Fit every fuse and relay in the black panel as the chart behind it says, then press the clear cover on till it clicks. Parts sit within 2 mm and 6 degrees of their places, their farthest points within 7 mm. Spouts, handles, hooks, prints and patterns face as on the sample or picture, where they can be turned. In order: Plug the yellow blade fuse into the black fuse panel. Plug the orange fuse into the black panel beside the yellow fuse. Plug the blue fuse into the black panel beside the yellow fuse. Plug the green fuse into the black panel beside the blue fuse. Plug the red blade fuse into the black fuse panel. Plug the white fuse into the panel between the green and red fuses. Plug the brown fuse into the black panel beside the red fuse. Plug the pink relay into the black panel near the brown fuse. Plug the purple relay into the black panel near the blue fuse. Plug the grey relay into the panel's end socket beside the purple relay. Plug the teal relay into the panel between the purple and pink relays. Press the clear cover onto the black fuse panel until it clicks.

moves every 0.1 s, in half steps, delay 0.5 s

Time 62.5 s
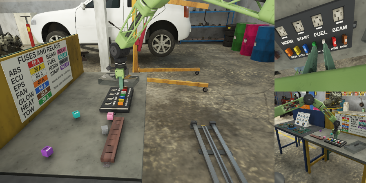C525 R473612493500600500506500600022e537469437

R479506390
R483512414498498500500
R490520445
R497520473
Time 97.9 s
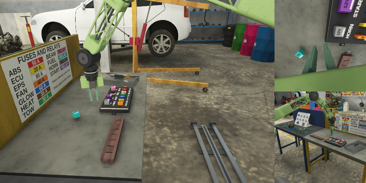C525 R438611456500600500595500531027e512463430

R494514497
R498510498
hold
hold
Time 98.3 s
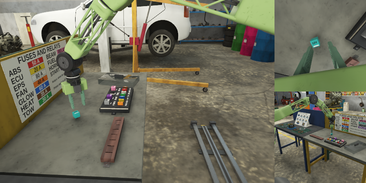C525 R419614443500600500576500565046e504476420

hold
R500518502
R500534502
R498538502
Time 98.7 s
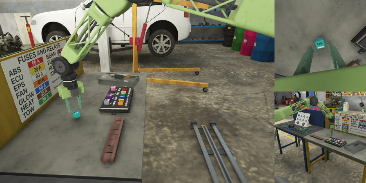C525 R418616443500600500574500567046e503478419

R498528502
R500518500
hold
hold
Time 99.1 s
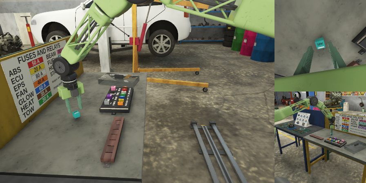C525 R418619443500600500574500567046e502481420

R500498500500500500460
R500500500500500500460
R502500500500500500460
R500500500500500500461
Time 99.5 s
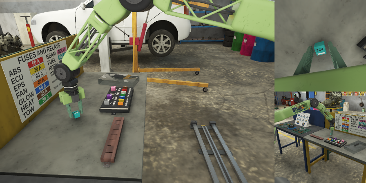C525 R418624443500600500574500567046e501485420

hold
hold
hold
hold
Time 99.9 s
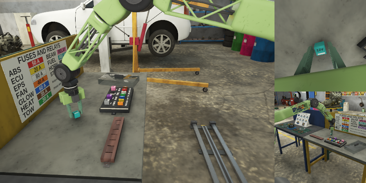C525 R418624443500600500574500567033e502485420

R500480500
R504456503500498500500
R513434517500492500500
R524430537500486500500
R543446565500476500500
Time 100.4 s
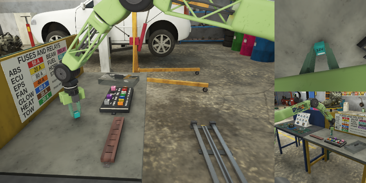C525 R418624443500600500574500567027e501485420

R561470587500466500500
R571492600498462500500
R572498605498460500500
R572500605500460500500
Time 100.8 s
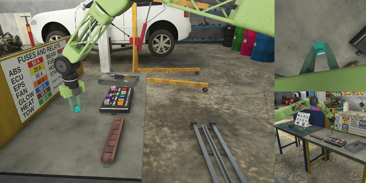C525 R419614445500600500571500570027e504478420

R572500605502460498500
R573500603502460498500
R569502600500460500500
R559512586500466500500
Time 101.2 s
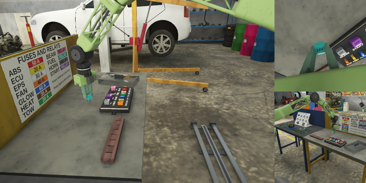C525 R435608467500600499548501588027e513466436

R547524568500474500500
R528532538500486500500
R510530514500494500500
R502522502
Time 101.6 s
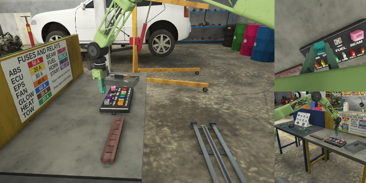C525 R450608490500600500519500598027e522463452

R500512500
R500504500
hold
hold
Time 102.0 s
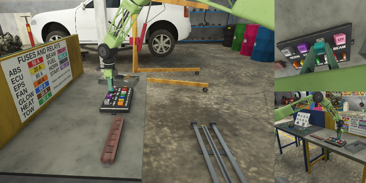C525 R457614499500600499507501600027e525465459

hold
R500506500
R500512500
R500518500
R500520500
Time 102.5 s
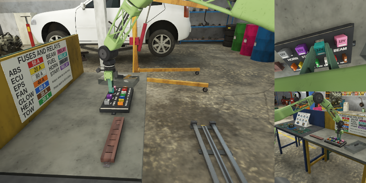C525 R457616499500600500506500600027e524467459

R500524500
R500530500
R502530498
R502536498
R502540498
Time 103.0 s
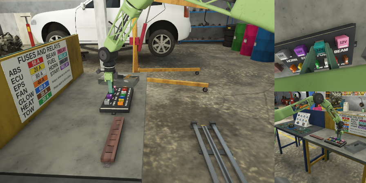C525 R457618499500600500506500600027e524469460

R502538498
R502524498
R502510498
R502504498
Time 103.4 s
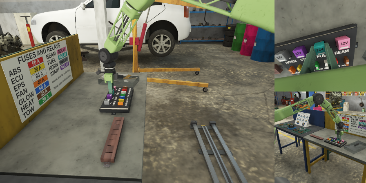C525 R457619499499600500506500600027e523471460

R502500498
R502498498
hold
hold
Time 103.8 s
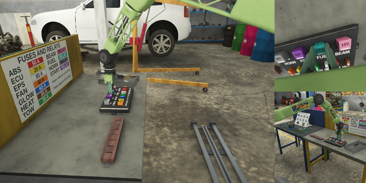C525 R457621499499600500506500600027e523471460

R500500500500500500500
hold
hold
hold
R500500500500500500510
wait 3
R500492500
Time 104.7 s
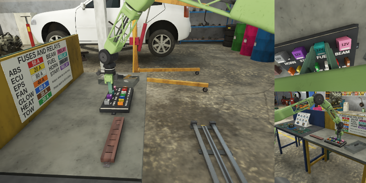C525 R457621499499600500506500600027e523471460

R502470498500500498500
R504454513500502498500
R505450550500506500500
R506464587498508500500
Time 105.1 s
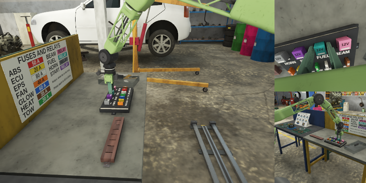C525 R457621499499600500506500600038e523471460

R508482613500510500500
R509496626500512500496
R509504630500514500500
R509504630500514500500
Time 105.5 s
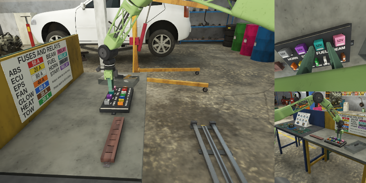C525 R458612504500600500508500600038e526466461

R509504628502514500500
R510502624502512500500
R508502611502510500500
R508502591500510502500
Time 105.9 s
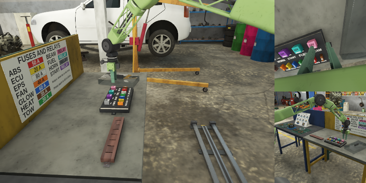C525 R459610530500600499517501599034e532475475

R505502564
R503502541502504500500
R500502520
R501500508
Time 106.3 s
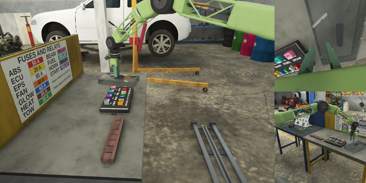C525 R462610557501600500526500596034e537493489

R499498504
hold
hold
hold
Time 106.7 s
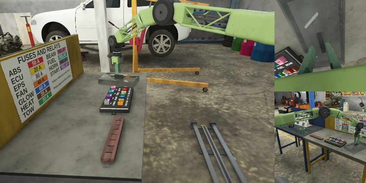C525 R462611567500600500530500595034e539502494

R500512500
R500524500
R502532500
R502532500
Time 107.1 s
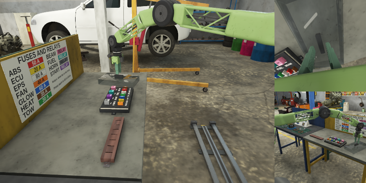C525 R462610567500600500530500595034e539502494

R500528500
R500520500
R500508500
hold
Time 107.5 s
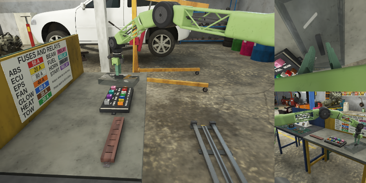C525 R462615567500600500530500595034e539505494

R500502500500500500466
hold
hold
hold
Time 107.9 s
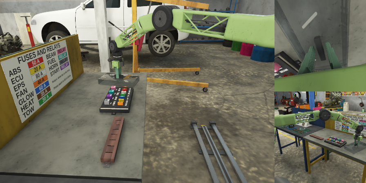C525 R462619567500600500530500595034e539509494

hold
hold
hold
hold
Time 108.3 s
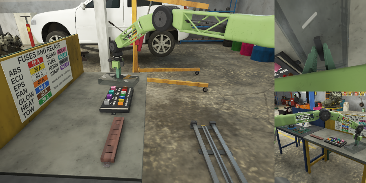C525 R462619567500600500530500595016e539509494

R500478500
R500456498500502500500
R500432488500506500500
R501426474500514500500
R505444440500530500500
R507470408500546500500
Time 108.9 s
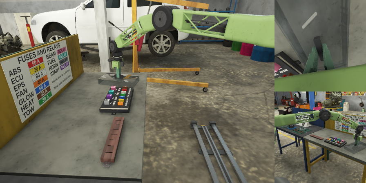C525 R462618567500600500530500595016e539508494

R507490385498554500500
R511496376498560498500
R511498374498564498500
R509498372500564500500
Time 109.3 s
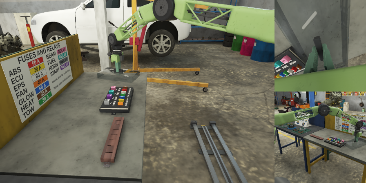C525 R463604561500600500542500591015e539490490

R509498372500562500500
R509498372498562500500
R509500376498562500500
R509502384498560500500
